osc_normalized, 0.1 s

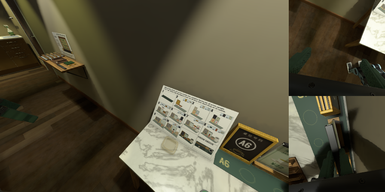R 423 -618 200, 0 -1 -100, 87 -49 0, 13. L 343 421 393, 39 -15 -91, -35 -94 0, 110. Base. Camera 165 10 633, 78 9 -62, 12 -99 0

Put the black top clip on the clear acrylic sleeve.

[0.000, 0.000, -0.009, 0.000, 0.000, 0.000, 1.00, 0.000, 0.000, 0.000, 0.000, 0.000, 0.000, -1.00, 0.000, 0.000, 0.000]
